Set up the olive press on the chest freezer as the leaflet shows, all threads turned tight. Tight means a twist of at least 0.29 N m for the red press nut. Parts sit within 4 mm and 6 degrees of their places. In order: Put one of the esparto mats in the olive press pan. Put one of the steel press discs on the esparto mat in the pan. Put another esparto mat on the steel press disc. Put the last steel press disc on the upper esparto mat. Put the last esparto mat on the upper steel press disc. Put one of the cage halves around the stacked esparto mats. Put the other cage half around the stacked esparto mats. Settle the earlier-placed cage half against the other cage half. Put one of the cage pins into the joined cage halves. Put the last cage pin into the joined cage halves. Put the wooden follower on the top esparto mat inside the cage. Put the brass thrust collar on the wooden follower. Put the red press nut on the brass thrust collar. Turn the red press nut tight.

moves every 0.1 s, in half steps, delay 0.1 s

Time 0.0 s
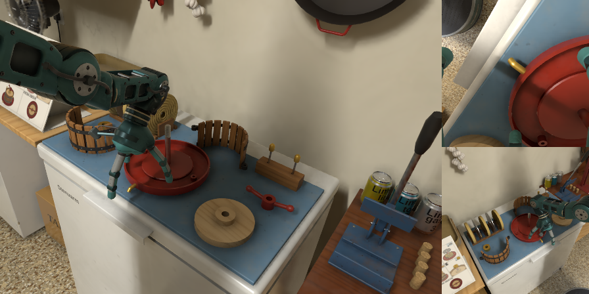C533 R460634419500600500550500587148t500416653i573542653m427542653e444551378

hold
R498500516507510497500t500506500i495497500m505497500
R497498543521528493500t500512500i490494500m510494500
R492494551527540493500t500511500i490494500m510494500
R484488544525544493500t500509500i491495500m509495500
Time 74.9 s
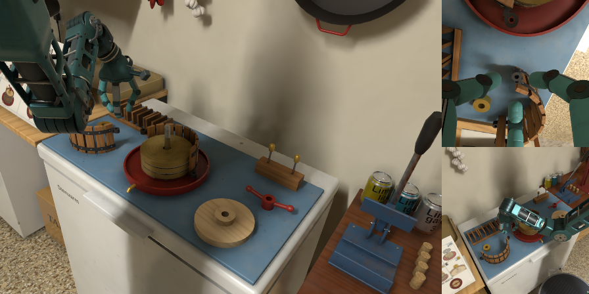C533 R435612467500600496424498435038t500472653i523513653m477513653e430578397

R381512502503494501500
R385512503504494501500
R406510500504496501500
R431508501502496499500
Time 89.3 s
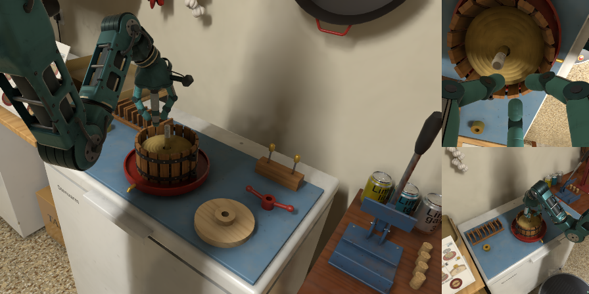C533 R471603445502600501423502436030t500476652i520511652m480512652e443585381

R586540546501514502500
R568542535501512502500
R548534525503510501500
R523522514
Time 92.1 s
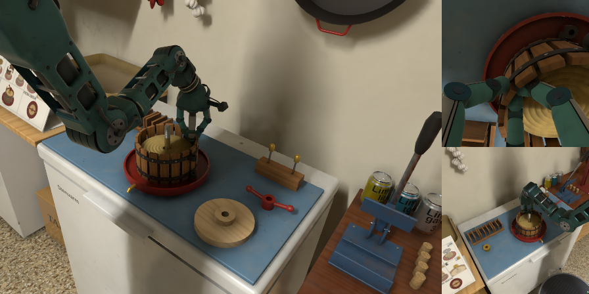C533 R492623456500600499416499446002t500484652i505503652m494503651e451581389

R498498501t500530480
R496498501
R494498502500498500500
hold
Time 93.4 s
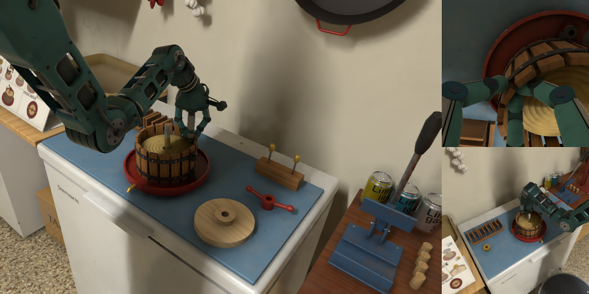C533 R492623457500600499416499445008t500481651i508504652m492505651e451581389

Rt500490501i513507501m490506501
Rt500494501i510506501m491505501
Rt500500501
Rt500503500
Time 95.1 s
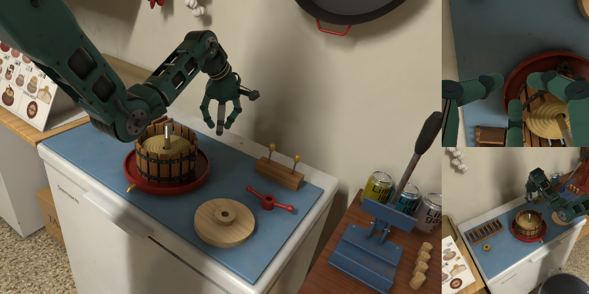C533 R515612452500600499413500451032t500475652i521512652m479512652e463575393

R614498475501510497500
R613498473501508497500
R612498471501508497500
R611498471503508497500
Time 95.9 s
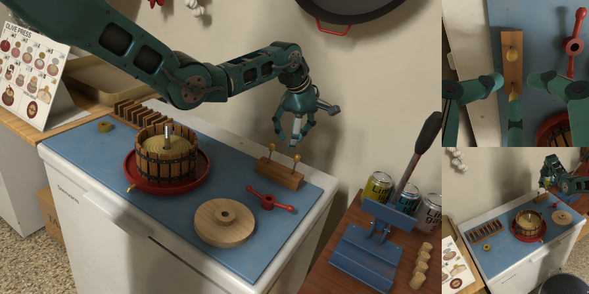C533 R562611441502600501408502462032t500475652i521512652m479512652e491555395

hold
hold
hold
hold
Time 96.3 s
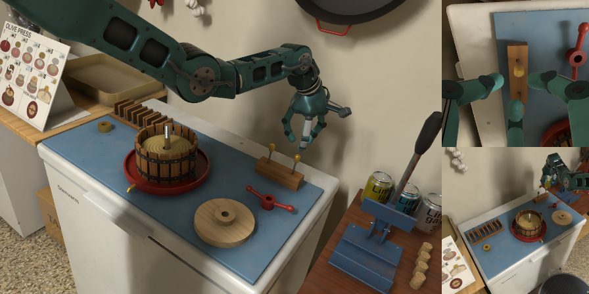C533 R567611439504600502407504463032t500475652i521512652m479512652e494553395

hold
R500502500
hold
hold
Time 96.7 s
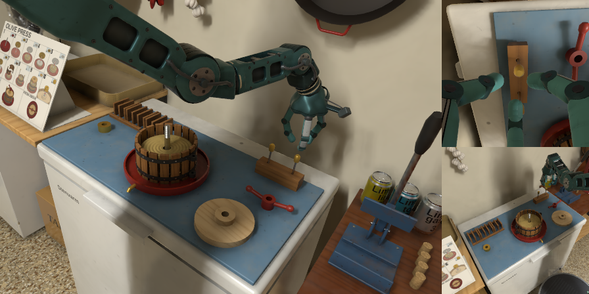C533 R567611439504600502407504463032t500475652i521512652m479512652e493553395

hold
R501518496501500504500
R502534493504498507500
R502536493504498507500
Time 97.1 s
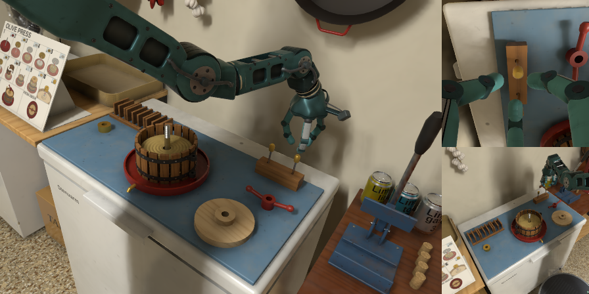C533 R567614439502600503407503463032t500475652i521512652m479512652e494552395

R501530497t500503500i498499500m502499500
R500530500t500505500i496498500m504498500
R500528500t500505500
R500516500t500505500i496498500m504498500
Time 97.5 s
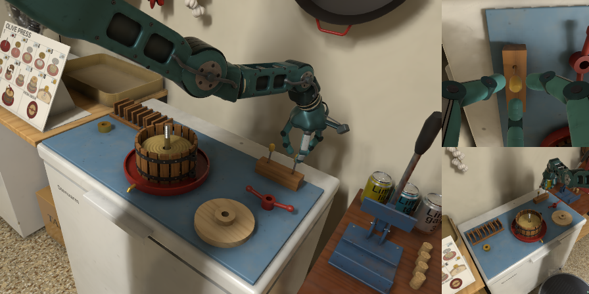C533 R567621438499600504407501463027t500479652i519511652m482511652e496550394

Rt500505500i496498500m504498500
Rt500505500i496498500m504498500
Rt500505500i496497500m504498500
Rt500505500i496497500m504498500
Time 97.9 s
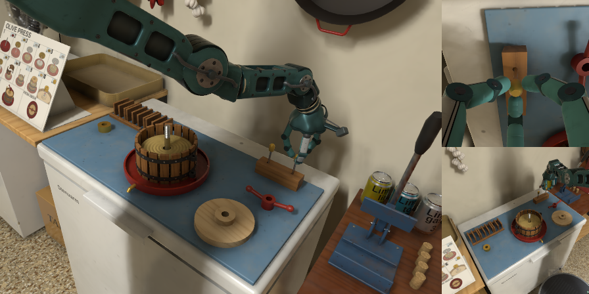C533 R567622438500600504407501463016t500485652i515509653m486508652e497549395

Rt500503500i495497500m504498500
Rt500506496i491495495m508495495
Rt500518488i477487483m523487483
Rt500529480i465480469m535480469
Rt500530479i463479466m536479467
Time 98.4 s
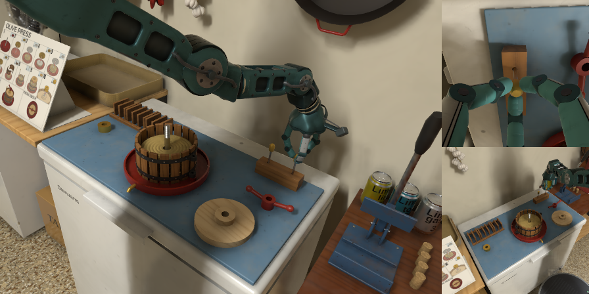C533 R567622438500600504407501463010t500488652i512507652m488507652e497549395

hold
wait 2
R501496502
hold
hold
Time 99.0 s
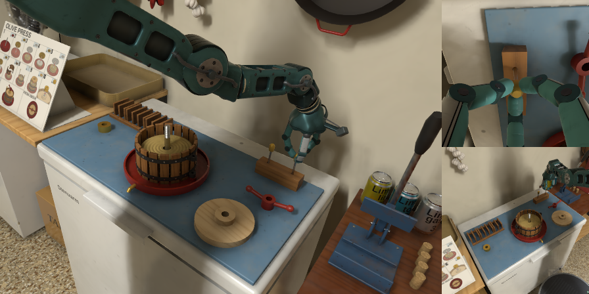C533 R567622438500600504407501463009t500489651i512507652m489506651e497549395

hold
R499474498
R497446497
R484436497
R465442496499500503500
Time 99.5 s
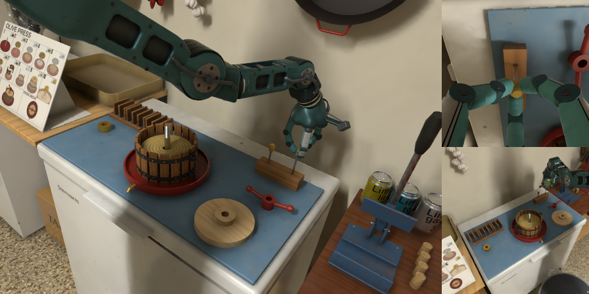C533 R567616438500600504407501463009t500489651i512507652m489506651e495552394

R434452496497500503500
R406460496494500502500
R390464497
R386464496496502501500
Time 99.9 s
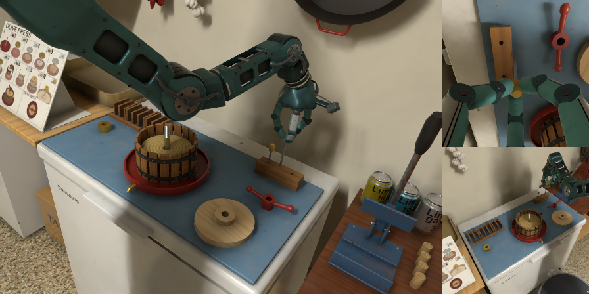C533 R554605437499600503407500463009t500489651i512507652m489506651e486563392

R387464494
R389464493496500501500
R388464491
R388464491
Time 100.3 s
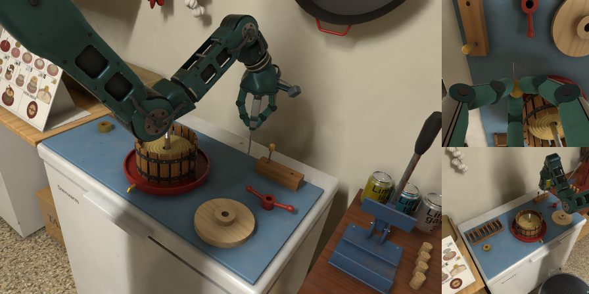C533 R529597436500600501407500463009t500489651i512507652m489506651e472573390

R388464491
R393464492498500501500
R410470493
R433478494
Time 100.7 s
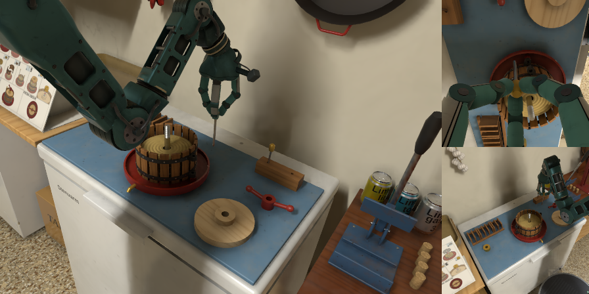C533 R505589433500600500407500463009t500489651i512507652m489506651e461578389

R463488497
R487496500
hold
hold
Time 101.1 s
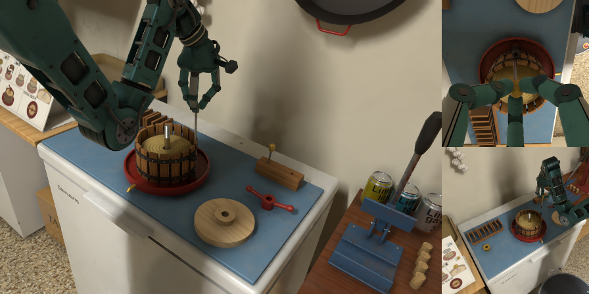C533 R496586432500600500407500463009t500489651i512507652m489506651e457579390

hold
R500518500498500501500
R501536502
R498542501499498503500
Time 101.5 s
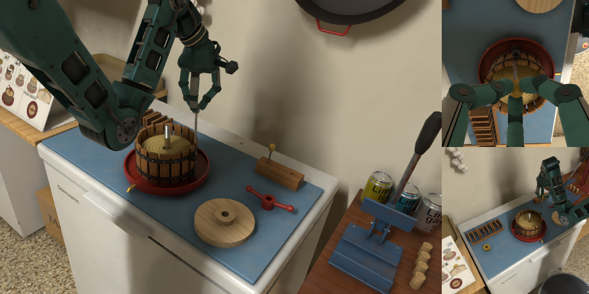C533 R496588432499600499407499463009t500489651i512507652m489506651e457579389

R498538501499498503500
R500532500498500501500
R500524500
R500520500
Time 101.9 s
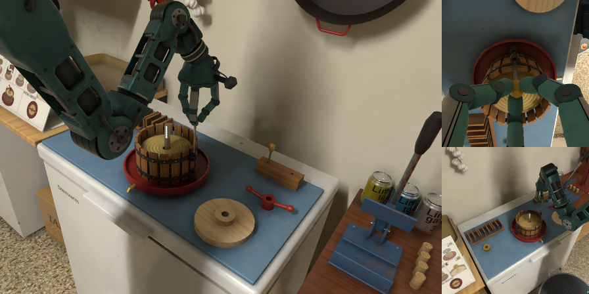C533 R496596432498600498407497463009t500489651i512507652m489506651e454581385

R500522500
R500526500
R500528500502500499500t500528481i463479465
R500530500
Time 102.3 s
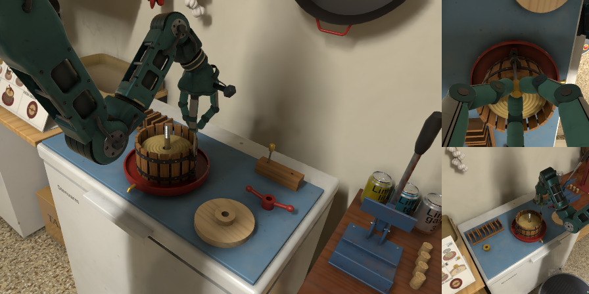C533 R496601432498600498407497463009t500489651i512507652m489506651e452583382

R499530498
R499532498503500501500
R502530499
R502526499
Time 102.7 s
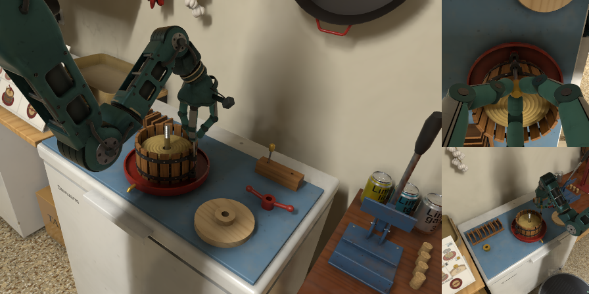C533 R496608432498600499407498463009t500489651i512507652m489506651e450584379

R500522500
R498520501499500498500
R498520501499500496500
R498518501
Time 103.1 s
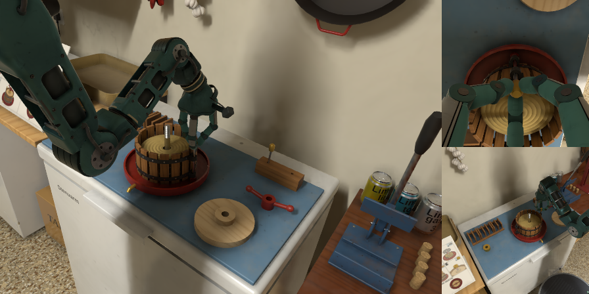C533 R496613432498600499407498463009t500489651i512507652m489506651e449585377

R500516500t500522487i470483476m528484478
R500510500t500508496i489493494m511494494
Rt500499500i501500500m500500501
Rt500499500m499500500
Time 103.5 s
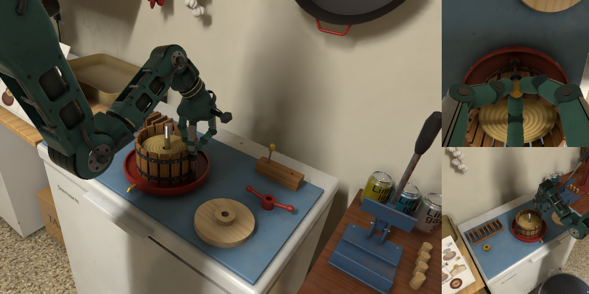C533 R496617432499600499407499463010t500488651i512507652m488507651e448586375

R500500500t500499499i501501499m499501499
Rt500498499i501501499m499501499
Rm498501499
Rt500498500i501501500
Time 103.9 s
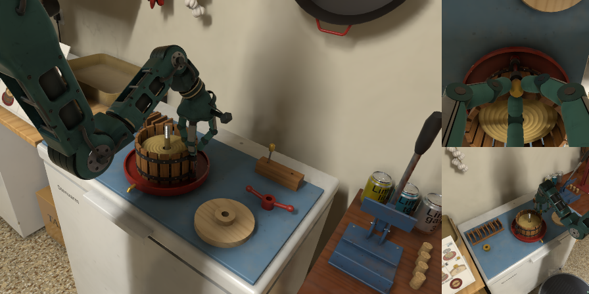C533 R496617432499600499407499463015t500485651i515508652m486508652e448586375

Rt500498501m498501501
Rt500497501
Ri501501501
hold
Rm499500500
R502496499t500497500i503502500m497502500
R507478502t500494501i505503500m495503500
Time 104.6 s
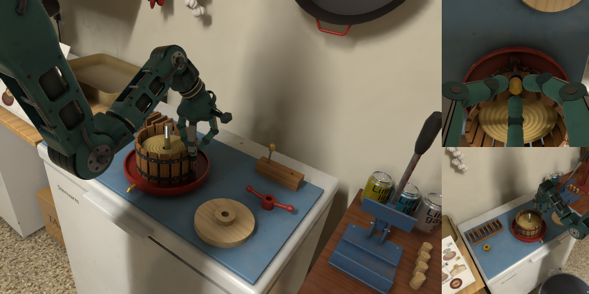C533 R496617432499600499407499463021t500481652i516509653m484509652e448586375

R519458509498502501500
R553460521498504501500t500497500
R586474532
R602486537500504500500
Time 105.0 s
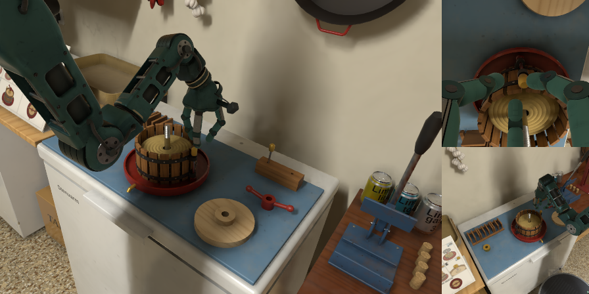C533 R501610435499600498407499464032t500476653i521512653m479512652e453583381

R609494539499506498500
R611500539
R610504537502504499500
R610508537
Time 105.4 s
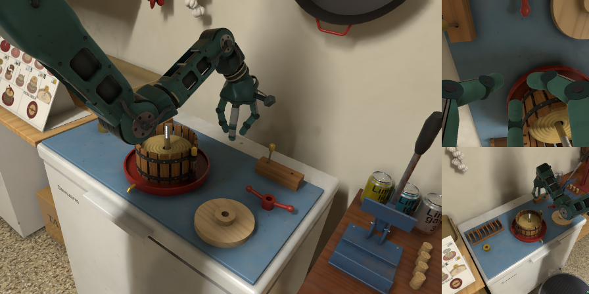C533 R524609443499600497406498467032t500476652i521512653m479512652e467574392

R605510534503502497500
R587508529503502497500
R563506520503502497500
R533504511
